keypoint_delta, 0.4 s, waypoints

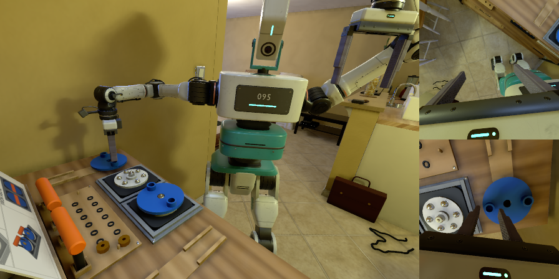R -386 403 756, 1 100 0, -47 1 88, 48. L 419 23 560, 0 100 0, -100 0 3, 128. Base. Camera 1272, 3 37 93, 100 -7 0

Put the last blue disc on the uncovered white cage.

R500534500499501502501500502 L500500500 B500500500
